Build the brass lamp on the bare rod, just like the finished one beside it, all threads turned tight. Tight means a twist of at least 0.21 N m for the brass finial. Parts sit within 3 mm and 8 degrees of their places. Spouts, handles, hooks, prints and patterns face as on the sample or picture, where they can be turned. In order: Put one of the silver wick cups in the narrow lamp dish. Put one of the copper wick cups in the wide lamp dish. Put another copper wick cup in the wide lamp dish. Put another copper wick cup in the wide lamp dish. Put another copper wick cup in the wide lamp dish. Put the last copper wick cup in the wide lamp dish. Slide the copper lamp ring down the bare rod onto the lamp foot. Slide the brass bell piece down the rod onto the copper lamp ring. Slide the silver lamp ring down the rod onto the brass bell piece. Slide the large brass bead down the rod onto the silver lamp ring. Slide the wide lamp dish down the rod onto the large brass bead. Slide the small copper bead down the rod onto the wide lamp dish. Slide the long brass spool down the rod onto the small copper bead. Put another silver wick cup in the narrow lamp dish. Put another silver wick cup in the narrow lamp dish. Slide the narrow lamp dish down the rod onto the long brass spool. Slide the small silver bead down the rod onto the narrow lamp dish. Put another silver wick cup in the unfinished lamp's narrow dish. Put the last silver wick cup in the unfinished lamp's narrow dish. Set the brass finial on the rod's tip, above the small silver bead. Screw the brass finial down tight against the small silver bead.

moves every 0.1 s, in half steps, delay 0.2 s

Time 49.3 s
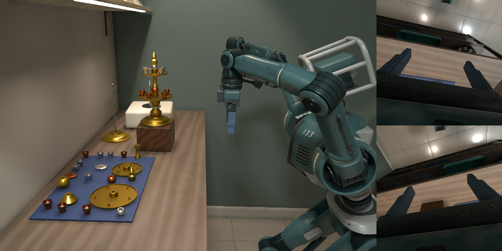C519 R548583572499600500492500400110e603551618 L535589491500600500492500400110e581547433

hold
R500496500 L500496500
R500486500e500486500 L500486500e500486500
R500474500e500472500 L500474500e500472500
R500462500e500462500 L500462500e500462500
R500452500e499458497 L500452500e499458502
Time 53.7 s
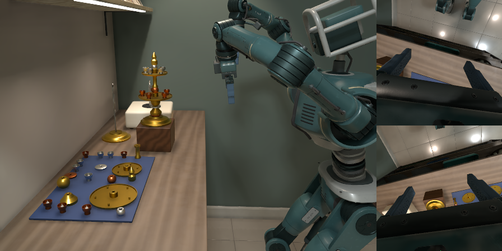C519 R548545572499600500492500400110e602514618 L537566510516596524497525403110e560531431

L501512524521486485500e471572491
L500510522524486484500e474576489
L495508517525482482500e479580487
L490506513525478480500e483584489
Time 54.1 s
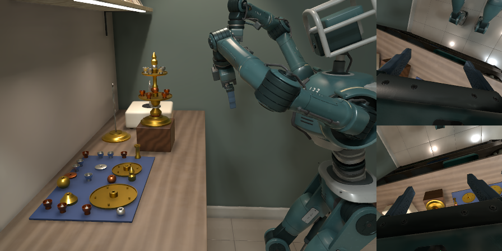C519 R548545572499600500492500400110e602514618 L537569516523589540509539409110e553545429

L486504507526476478500e491584485
L482504501526474478500e498584484
Re500498500 L477504493525472476500e502590486
L472504484524470473500e508592486
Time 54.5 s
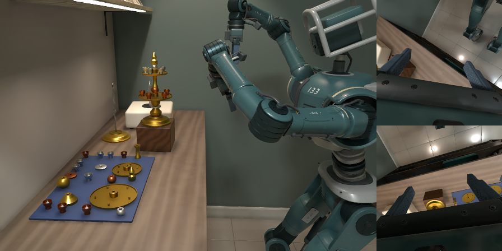C519 R548545572499600500492500400110e602514618 L534571518526573563534554423110e550567426

L469508476524466473500e515586484
L463512468524464473500e526590478
L458512459523462470500e532586480
L455518451522460468500e538582481
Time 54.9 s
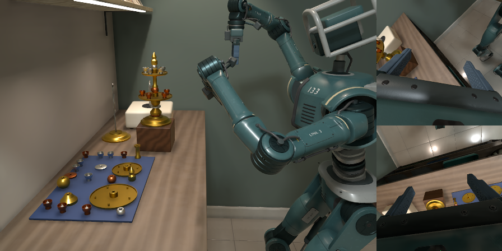C519 R548545572500600500492500400110e602514618 L528572514523557579558557442110e551582423

L454524443522458468500e545580479
L454530432519456469500e552576478
L455536424517456468500e557570478
L457540415515454467500e561562477
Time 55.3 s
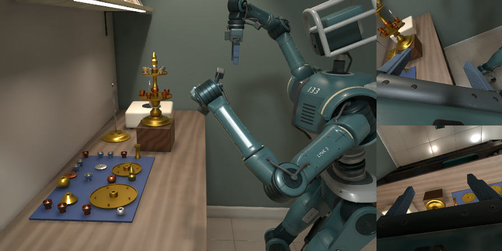C519 R548545572499600500492500400110e602514619 L519576502507540592584547473110e560600419

L460544408515454467500e565558477
L466548402514452467500e570552477
L473552396511452468500e574544478
L482552391510452470500e576536479
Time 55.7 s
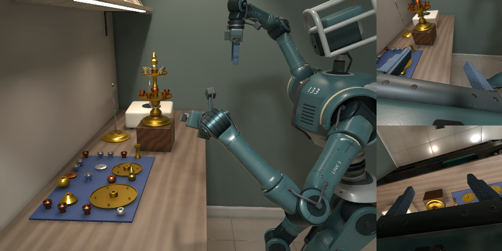C519 R548545572500600500492500400110e602514618 L509587481480529594597522514110e577617412

L489554388509454471500e576530479
L496554388507454473500e576524479
L503552387504456474500e575516481
L513550389503458476500e574512483
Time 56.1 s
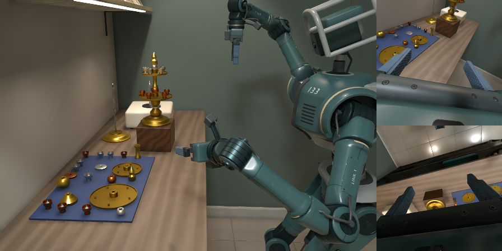C519 R548545572500600500492500400110e602514618 L506598456454530584588499548110e593624408

L522548392501460477500e573508484
L529548397498462478500
L535544402495464481500
L540542406494466483500
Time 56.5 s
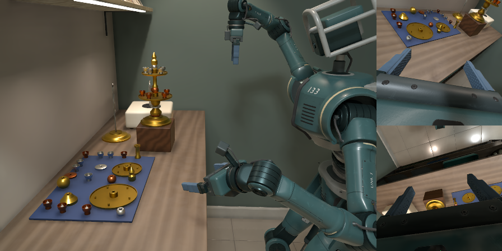C519 R548545572500600500492500400110e602514618 L511609433437539567568485572110e609626404

L545538410492468482500
L550534414490470481500e563490493
L553530418490472483500e561486493
L553526422489474485500e559484494
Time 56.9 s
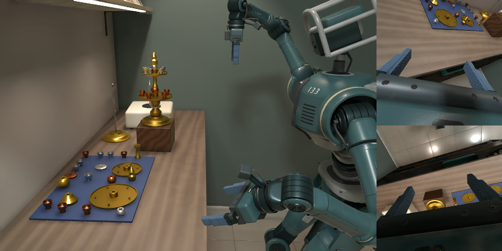C519 R548545572500600500492500400110e602514618 L519616415429549550548481586110e620625403

L553520429491474485500e554484496
L551514432488476487500e549482496
L550510436488478487500e546480497
L549504442489480489500e542478498
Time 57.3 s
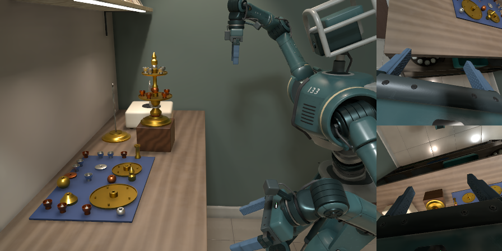C519 R548545572500600500492500400110e602514618 L531621398427560532528484595110e633622402

L545502447489480489500e540480497
L543500453489482489500e534480496
L539496457490484492500e529480497
L535494462492486493500e526482500
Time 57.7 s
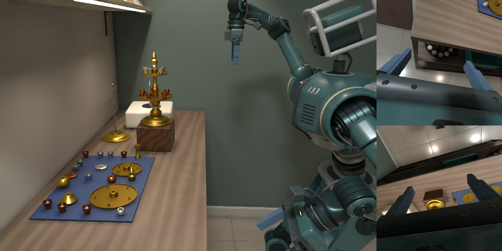C519 R548545572500600500492500400110e602514618 L541621386429568515512490599110e642618402

L531494467491488494500e520484499
L527494472491490494500e520484499
L522496479493492495500e516486498
L516496483495494496500e512490498
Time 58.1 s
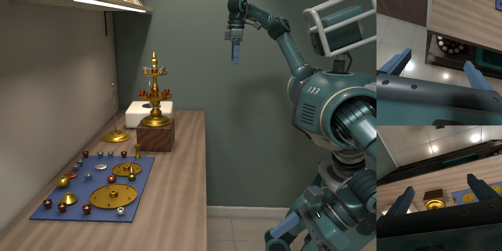C519 R548545572499600500492500400110e602514618 L549620378431572504502497600110e648614402

L512496487497496497500e507492499
L507496492498496499500e504494500
hold
L503500499500500500500
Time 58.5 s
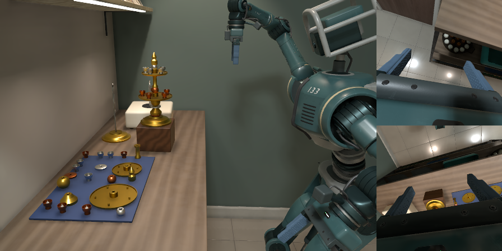C519 R548545572500600500492500400110e602514618 L552619375433574498497500600110e651612401

L500500500
hold
hold
R502506490494504498500 L500500500500500500460
R506514479489508495500 L500500500500500500460
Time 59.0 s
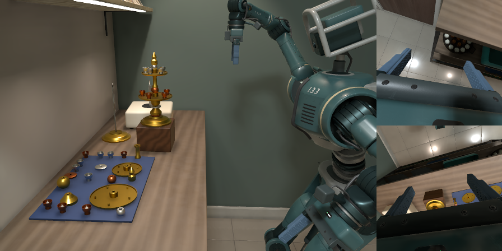C519 R548545572499600500492500400110e602514618 L552619375433574498497500600110e651611401

R509526467480512490500 L500500500500500500460
R509534456473516487500 L500500500500500500460
R510538454471520486500e481532527 L500500500500500500460
R510536454469520485500 L500500500500500500460
